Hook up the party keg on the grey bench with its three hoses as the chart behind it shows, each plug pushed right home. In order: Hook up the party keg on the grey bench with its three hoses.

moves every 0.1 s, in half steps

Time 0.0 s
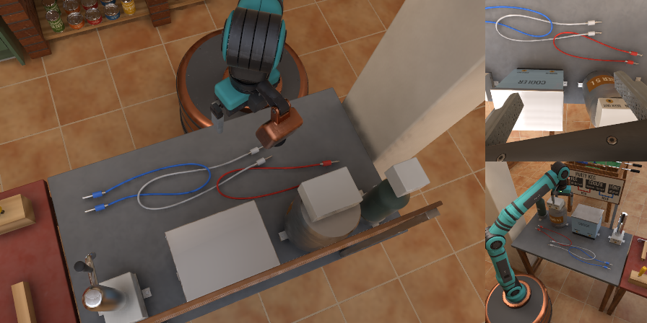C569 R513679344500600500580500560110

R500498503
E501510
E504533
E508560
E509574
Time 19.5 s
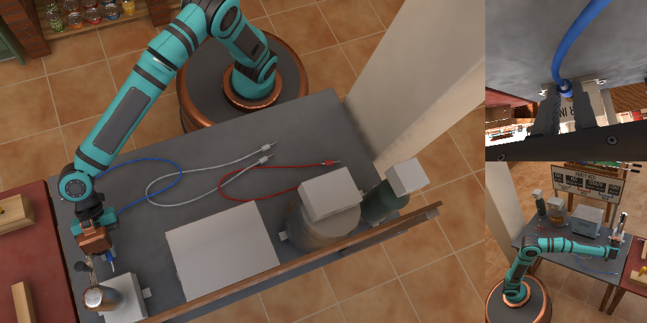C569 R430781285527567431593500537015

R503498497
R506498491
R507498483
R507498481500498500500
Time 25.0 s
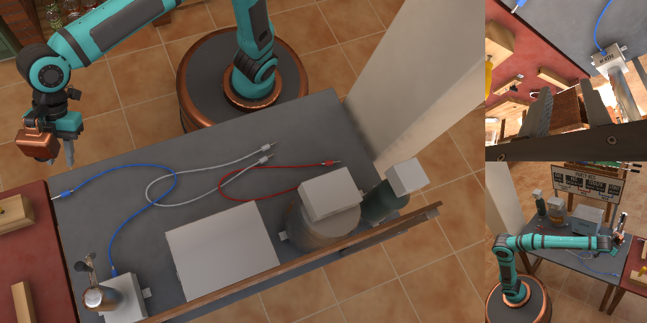C569 R409726332494582443600501491034

R484568503490542505500
R482578504489548507500
R481580505489550508500
R481580507490552509500
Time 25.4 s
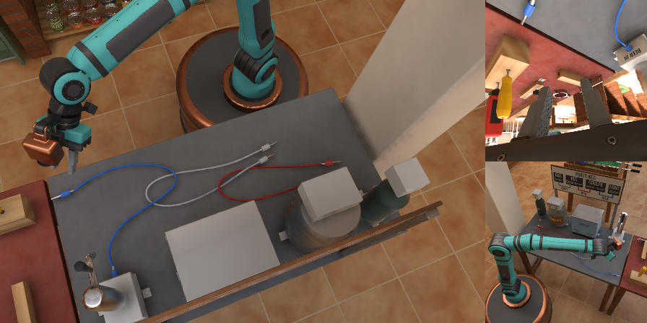C569 R407736332480579442596502471034

R481582506488552508500
R481582507488552509500
R481582507488550508500
R481582508489552508500
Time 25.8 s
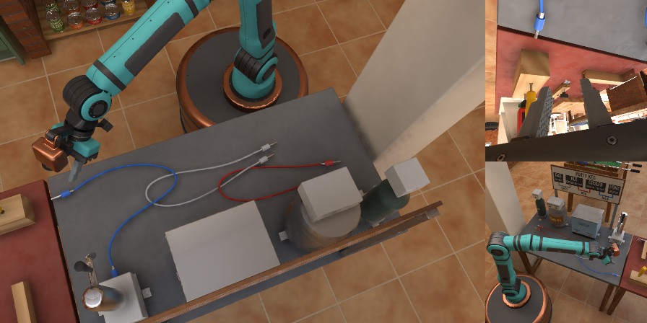C569 R403750332460574446583503444034

R482582509489552509500
R483582507489552508500
R484580509489550509500
R483578508489548508500
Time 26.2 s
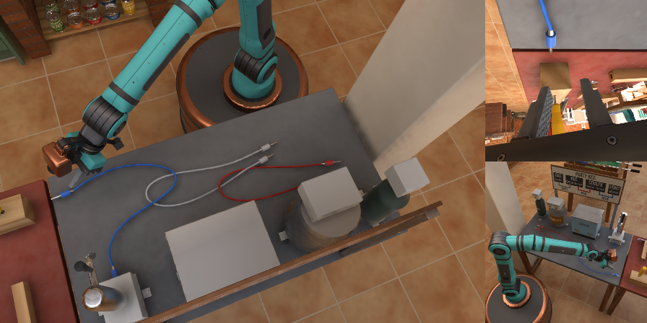C569 R400762333444569455565503424034

R483578509489548509500
R482578509488548508500
R488558506490538507500
hold
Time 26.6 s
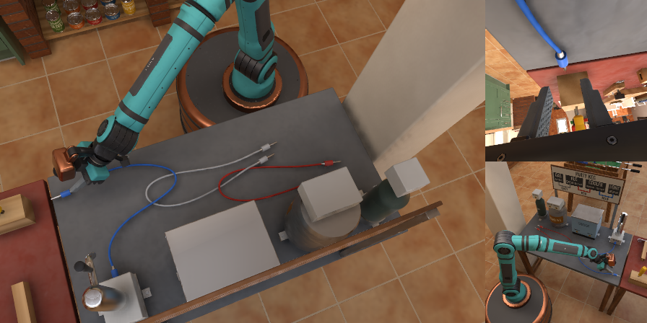C569 R398774334432565465546501411034

hold
hold
hold
hold
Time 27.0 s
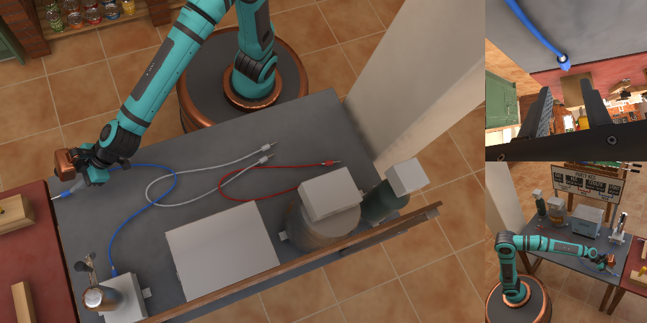C569 R398775334431564467544500410034

R478522490
R459544478498500504500
R454558476
R464554483
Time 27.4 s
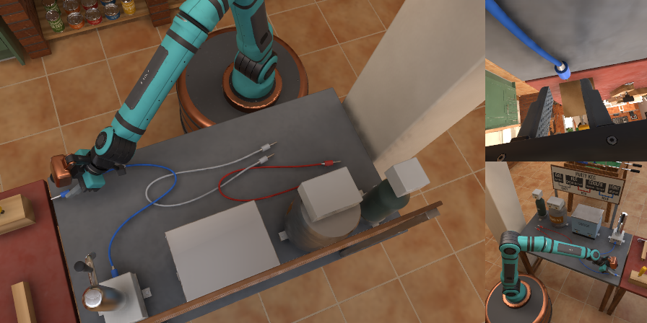C569 R393781331430563467543501410034

R481540493
R494532499
R497524501
hold
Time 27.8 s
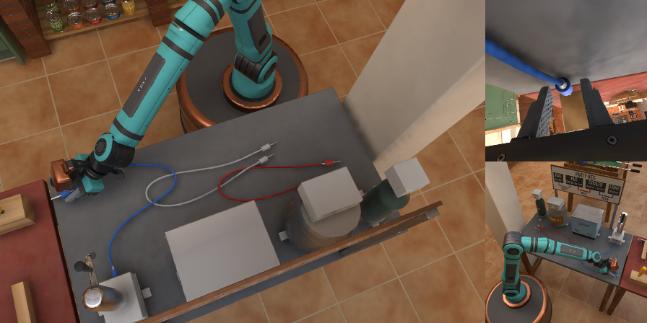C569 R391786331430563466543500410034

hold
hold
hold
R501496503500500500466
hold
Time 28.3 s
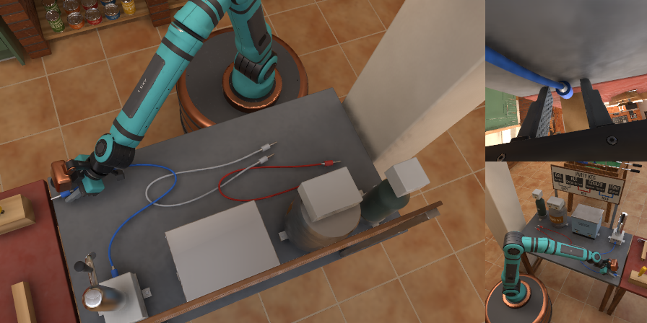C569 R391787331430563466543500410033

hold
hold
hold
hold
R515468501500492500500
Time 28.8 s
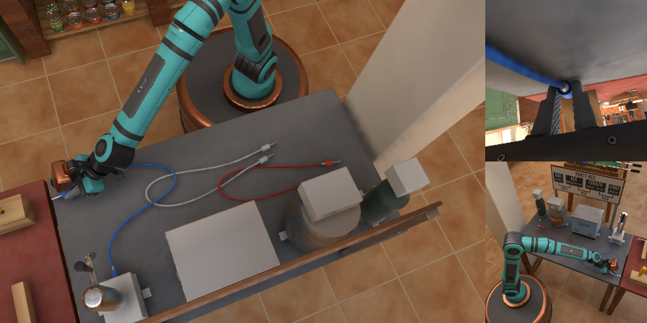C569 R391787331430563466543501410015

R533440496500484500500
R554422493501474498500
R570422491501466498500
R579442489505460496500
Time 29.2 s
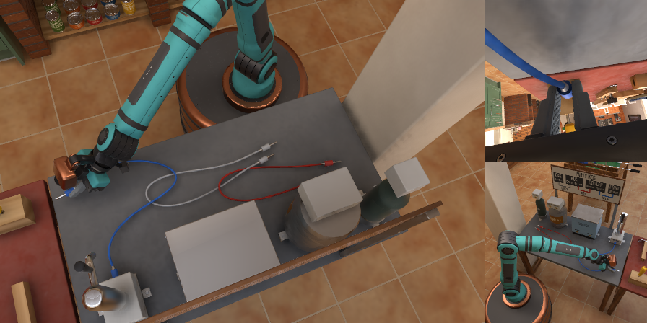C569 R397778330434563460552501415015

R584458488505454496500
R588472488508452496500
R593480488506450495500
R597484489508448494500
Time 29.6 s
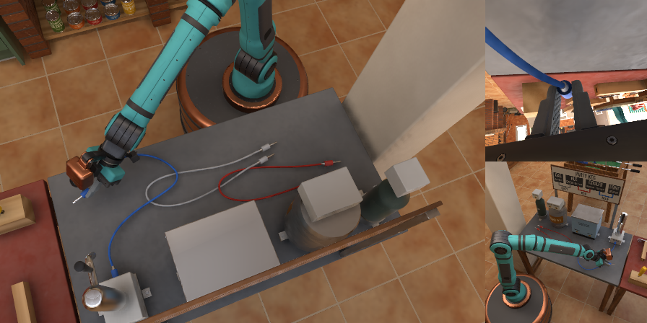C569 R412773327447567447573503431015

R603484490508446494500
R605484489509444495500
R610484488509444495500
R609486490510442493500
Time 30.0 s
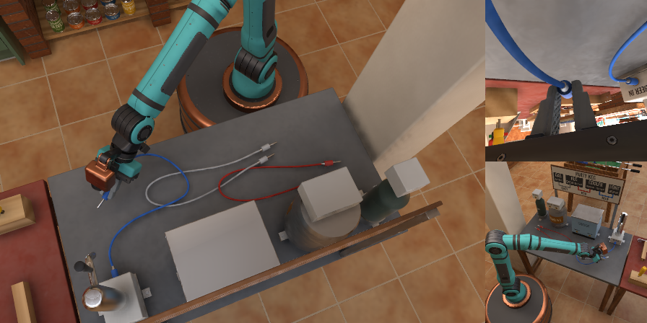C569 R427771326465571439589504454015

R610486491509442492500
R607488491510442493500
R602490492510444492500
R601492494508444493500
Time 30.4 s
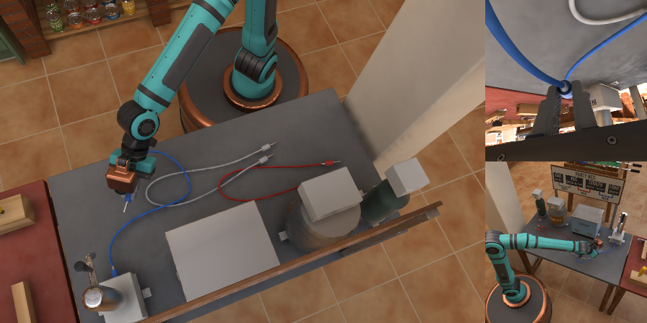C569 R442770324485575435598503481015

R600492495509444494500
R605494495501444494500
R612498492493446495500
R614504490484446492500
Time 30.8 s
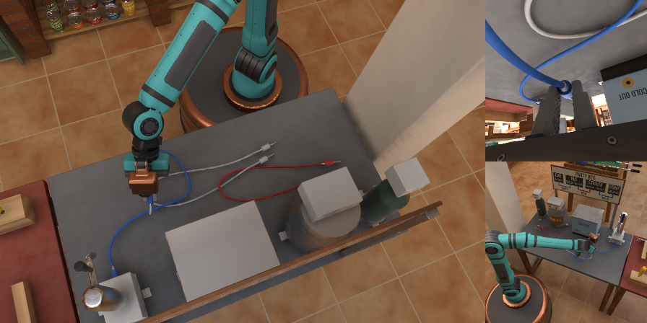C569 R458769323505575434600501508015

R609508488478448493500
R599514483479452493500
R586520475483460495500
R571528462487472495500
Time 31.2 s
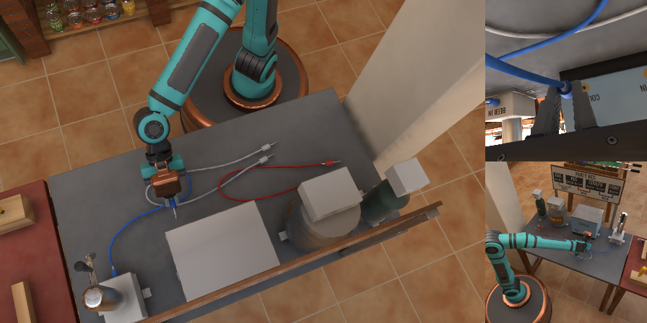C569 R472771320523568430595501532015

R559534445
R542530447
R525522462498496499500
hold
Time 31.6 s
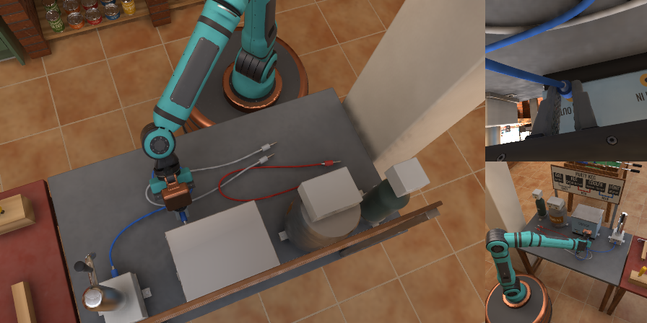C569 R478776313527566430593500536015

hold
hold
hold
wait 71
R501498496
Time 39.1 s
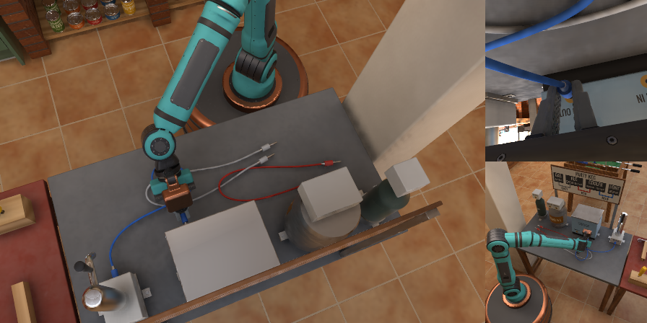C569 R479777312527566430593500537015

R504498491
R506498485
R507500483
R507498483
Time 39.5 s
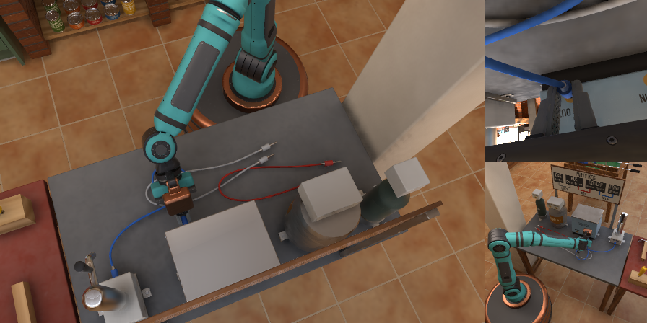C569 R479777309527566430593500537015

R506498485
R508496486
R508496484500500500500
R509496482
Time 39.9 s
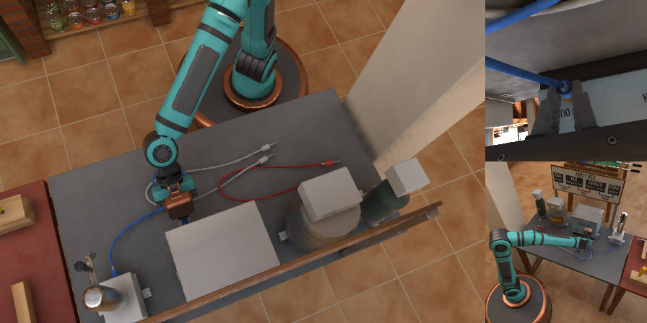C569 R480777307527566430593500537015

R511496478
R510496474
R511496472
R512498470
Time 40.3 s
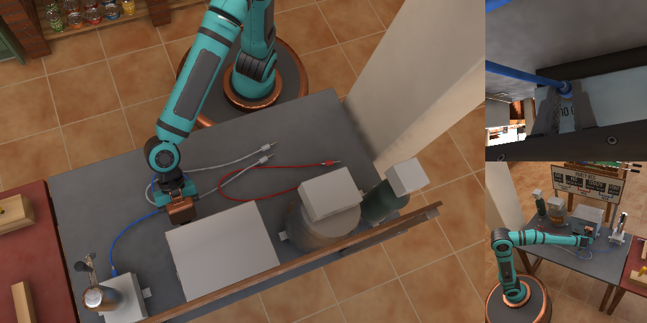C569 R482777303527567431593500537015

R510498474
R510498474
R510498474
hold
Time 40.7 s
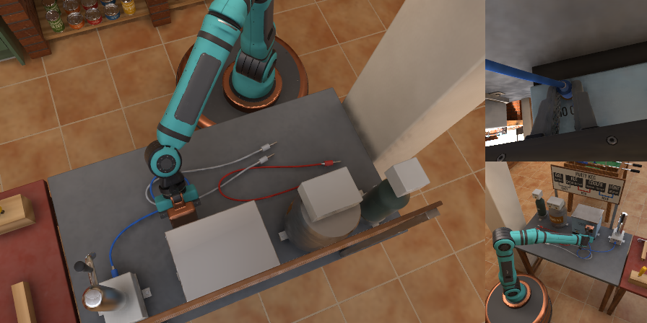C569 R483777301528567431593500537015

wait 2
R503496499
R500496504
R500496506
hold
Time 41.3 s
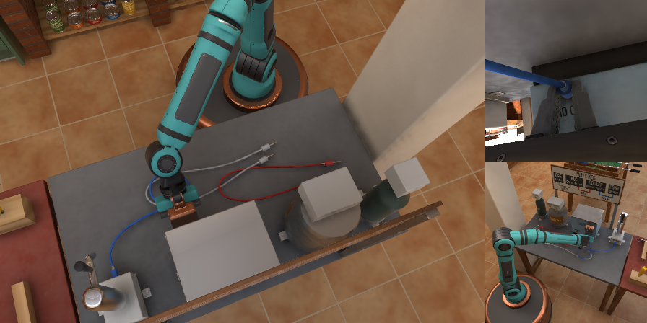C569 R483777301527567431593500537015

hold
R500496504500500500519
hold
hold
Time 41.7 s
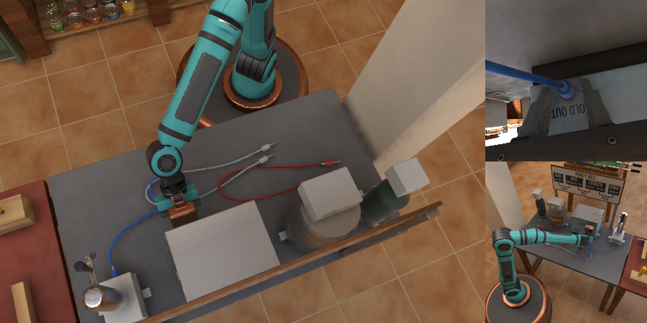C569 R483777301527566430593500537034

hold
R498494506
R491476524
R484456547
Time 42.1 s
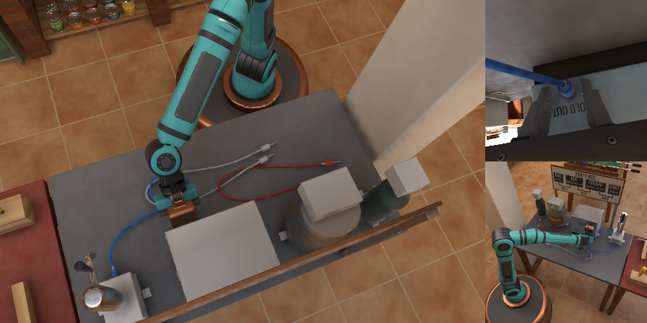C569 R482776302527567430593500536034

R486444568500494500500
R495444578500488500500
R512458573501476498500
R526474567501464498500
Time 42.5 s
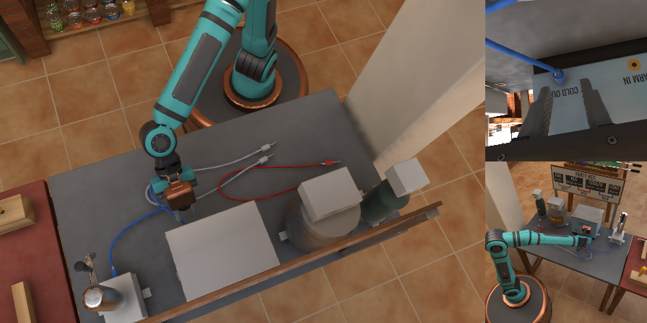C569 R482768313532566432590500543034

R539488561501454498500
R547498559499448497500
R554502559499446497500
R557504559499446497500
